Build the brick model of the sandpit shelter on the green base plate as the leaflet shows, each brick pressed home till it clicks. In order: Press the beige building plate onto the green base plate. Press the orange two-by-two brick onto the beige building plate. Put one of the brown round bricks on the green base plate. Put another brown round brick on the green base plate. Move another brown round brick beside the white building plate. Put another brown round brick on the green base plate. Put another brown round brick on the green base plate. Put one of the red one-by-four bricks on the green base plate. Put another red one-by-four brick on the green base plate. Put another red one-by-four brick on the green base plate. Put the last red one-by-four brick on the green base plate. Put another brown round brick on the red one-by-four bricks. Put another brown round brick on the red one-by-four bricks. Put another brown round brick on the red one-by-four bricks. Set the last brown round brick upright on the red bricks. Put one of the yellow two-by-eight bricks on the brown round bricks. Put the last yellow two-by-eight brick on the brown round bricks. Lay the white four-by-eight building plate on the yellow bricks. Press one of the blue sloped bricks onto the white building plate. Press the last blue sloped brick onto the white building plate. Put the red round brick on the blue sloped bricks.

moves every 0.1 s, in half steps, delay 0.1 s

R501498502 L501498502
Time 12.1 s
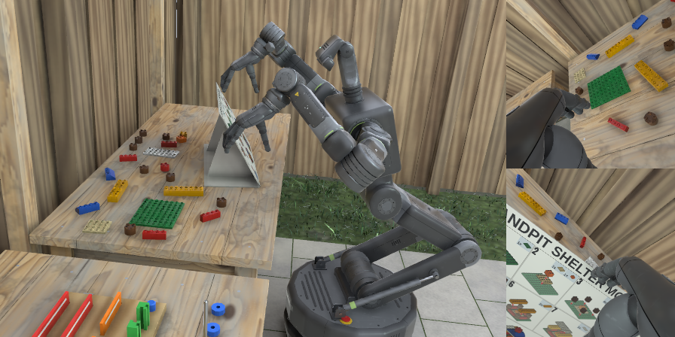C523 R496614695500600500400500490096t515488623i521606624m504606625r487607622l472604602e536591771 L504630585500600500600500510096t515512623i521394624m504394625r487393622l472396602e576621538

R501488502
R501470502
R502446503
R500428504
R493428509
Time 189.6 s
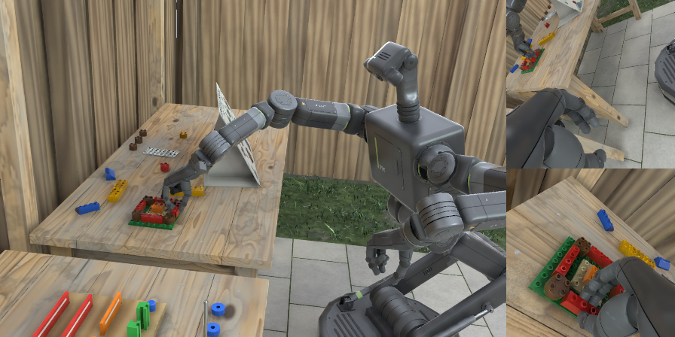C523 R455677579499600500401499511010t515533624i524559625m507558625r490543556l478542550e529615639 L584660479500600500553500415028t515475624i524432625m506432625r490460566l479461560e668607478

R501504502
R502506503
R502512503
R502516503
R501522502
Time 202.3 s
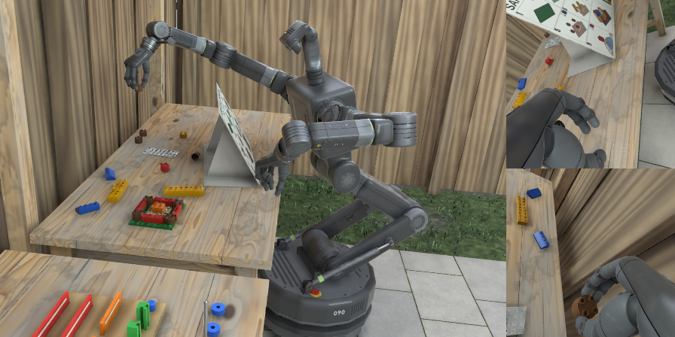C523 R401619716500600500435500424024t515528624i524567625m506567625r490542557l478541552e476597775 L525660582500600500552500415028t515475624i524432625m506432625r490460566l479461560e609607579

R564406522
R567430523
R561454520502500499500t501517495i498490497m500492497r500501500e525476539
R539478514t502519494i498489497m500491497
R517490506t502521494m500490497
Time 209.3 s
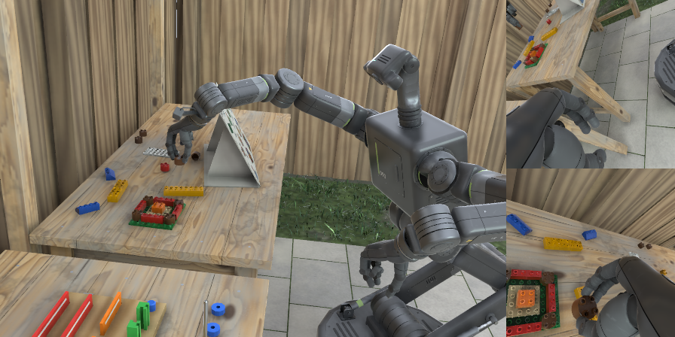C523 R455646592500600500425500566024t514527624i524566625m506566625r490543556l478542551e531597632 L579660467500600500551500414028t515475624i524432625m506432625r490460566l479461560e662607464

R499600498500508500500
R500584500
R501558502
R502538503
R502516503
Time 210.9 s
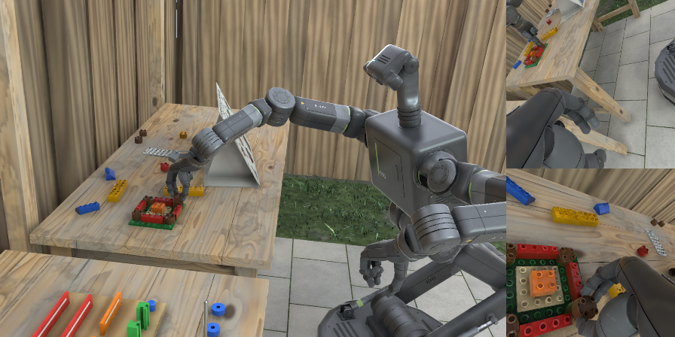C523 R455674591497600498431500572024t515527624i524566625m506566625r490543556l478542551e527611633 L579660467500600500551500414028t515475624i524432625m506432625r490460566l479461560e662607464

R503522501t503523493i498487496
R501526502
R503522501
hold
hold
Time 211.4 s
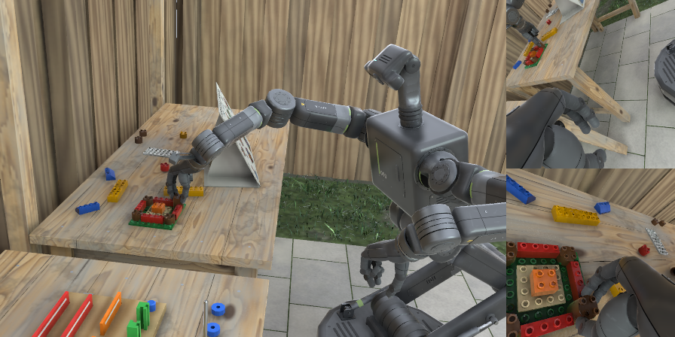C523 R455675591497600498431499573023t515527624i524566625m506566624r490543556l478542551e527613632 L579660467500600500551500414028t515475624i524432625m506432625r490460566l479461560e662607464

R503510501t502518495i498491498m500493498
R503502501t501506499i499497500m500498500
R501500502t500499500i500501500m500501500
R503498501t500499500m500501500
R504488502t500499500i500502500m500502500
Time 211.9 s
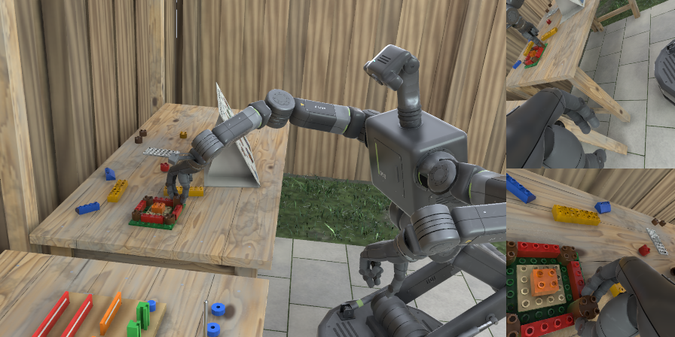C523 R455675591497600498431500572027t515525624i524567625m506567625r490543556l478542551e526613632 L578660467500600500551500414028t515475624i524432625m506432625r490460566l479461560e662607464

R504472502t500498500i500503500m500502500
R502444503t500494500i500506500m500505500r500499501l500499501
R503422505t500492500i500507500m500507500r500498504l500500503
R505402509500496500500t500495500r500499503l501498505
R505392513500494500500r500499507l501499503
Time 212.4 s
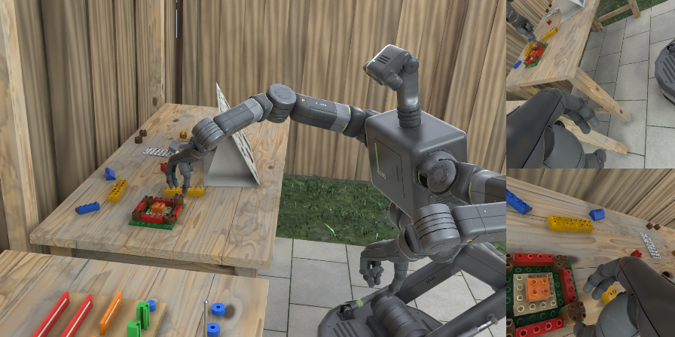C523 R455664592497600498431500572041t515518624i524574625m506574625r490541559l478541553e527608633 L579660467500600500551500414028t515475624i524432625m506432625r490460566l479461560e662607464

R507384519500490500500l501498504e517442520
R506386526500486500500r500499505e517442525
R510386533500480500500i500501500r500500502e518442538
R513386541500476500500r500500501l500500502e518448550
R516394551502472499500e523452563
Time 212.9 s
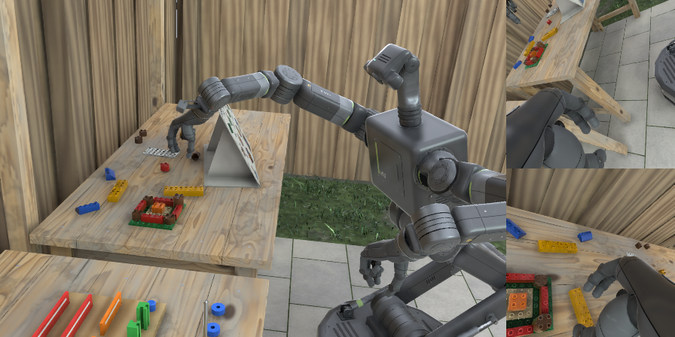C523 R457637597497600498423499564043t515517624i524576625m506576625r490540565l479539558e531595640 L579659467500600500551500414028t515475624i524432625m506432625r490460566l479461560e662607464

R518398557502468499500m500501501e523458570
R519404563500462500500e525458578
R521416567499460498500
R522430568501460497500
R521440567502460499500
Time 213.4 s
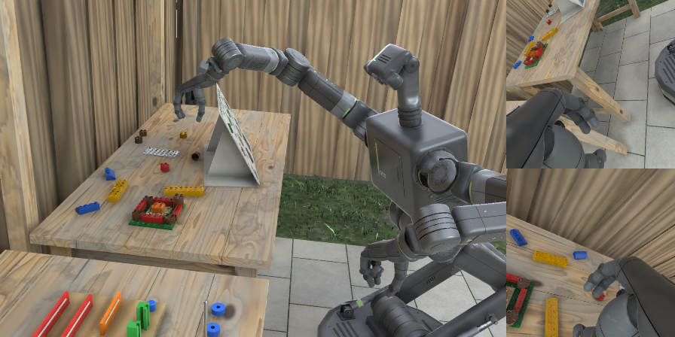C523 R461614611499600498408500539044t515517624i524576625m506577626r490540566l478539560e537584658 L579660467500600500551500414028t515475624i524432625m506432625r490460566l479461560e662607464

R519448568500460500500
R520454569500460500500
R522462568500460500500
R522466568502460499500
R522472568502460499500e523512558
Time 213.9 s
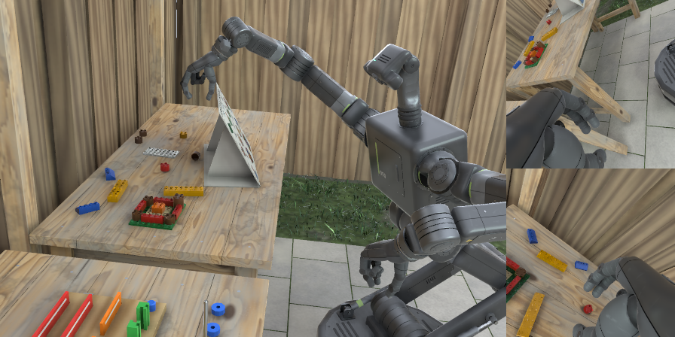C523 R466603627499600498400499506044t515517624i524576625m506577626r490540566l478539560e543584676 L579660467500600500551500414028t515475624i524432625m506432625r490460566l479461560e662607464

R520476569502460499500e523514554
R520480569500460500500e522518552
R521484567500460500500e518520545
R518488557500464500500
R515494545502472499500
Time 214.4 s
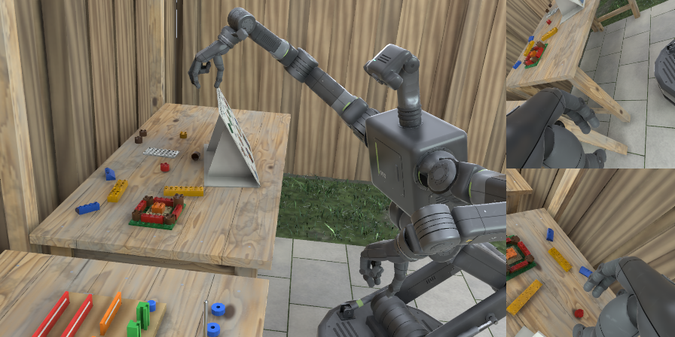C523 R471598643500600499404500473044t515517624i524576625m506577626r490540566l478539560e548588690 L579660468500600500551500414028t515475624i524432625m506432625r490460566l479461560e662607464

R509496527500484500500
hold
hold
hold
hold
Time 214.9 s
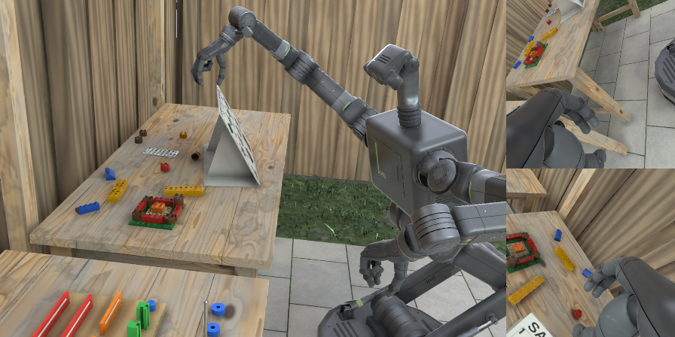C523 R472598647500600499407500463044t515517624i524576625m506577626r490540566l478539560e550590694 L579660468500600500551500414028t515475624i524432625m506432625r490460566l479461560e662607464

hold
B501498500
B503491501
B506480501
R499500505500500500500 B509468502
R497502511 B512458502
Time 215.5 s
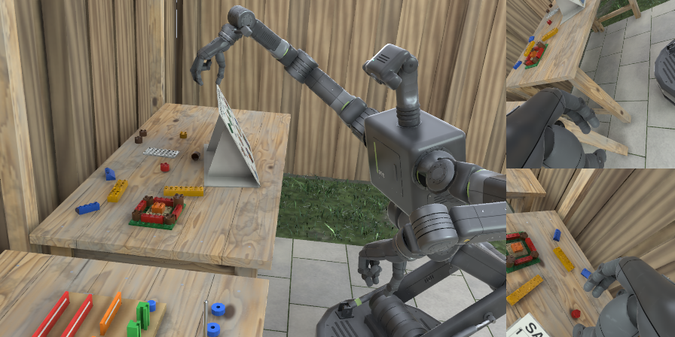C523 R470597649500600500407500463044t515517624i524576625m506577626r490540566l478539560e547590696 L577660469500600500551501414028t515475624i524432625m506432625r490460566l479461560e660607467

B515450503
B518443503
B519438503
B520434503
B521432504
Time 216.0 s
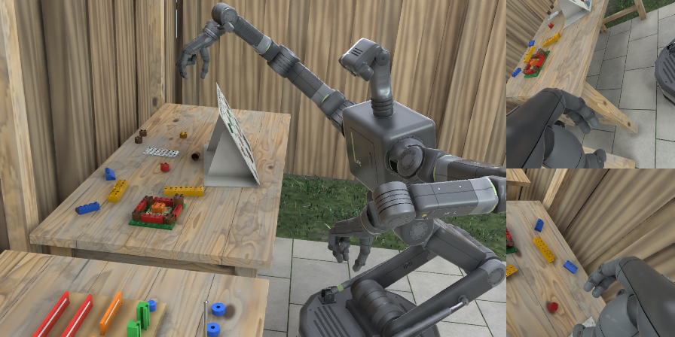C523 R455598671500600500407500462044t515517624i524576625m506577626r490540566l478539560e532590718 L563660492500600500552500415028t515475624i524432625m506432625r490460566l479461560e647607490

B521432504
B520434504
B519437503
B518442503
B516448503
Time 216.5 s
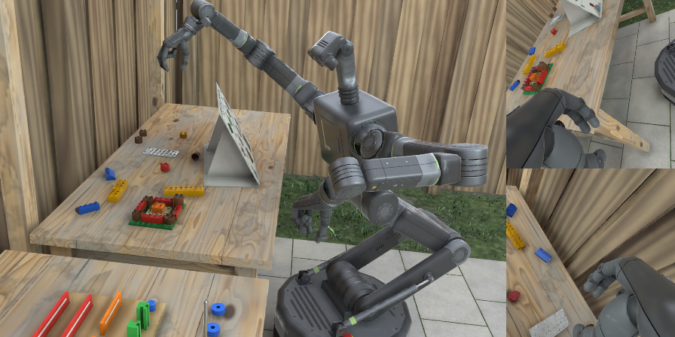C523 R434598698500600500408500461044t515517624i524576625m506577626r490540566l478539560e511590746 L546659522500600500553500415028t515475624i524432625m506432625r490460566l479461560e629607520

B513457503
B510466502
B507477501
B504488500
hold
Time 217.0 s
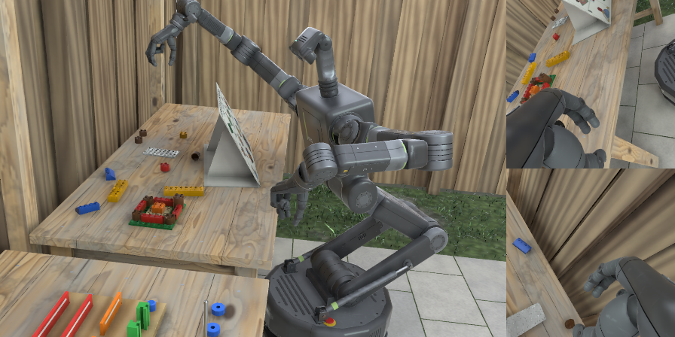C523 R422598716500600499408500460044t515517624i524576625m506577626r490540566l478539560e499590764 L534659539500600500554500416028t515475624i524432625m506432625r490460566l479461560e618607538

hold
hold
hold
hold
R490492518500502500500t500497500i500503501m500503500
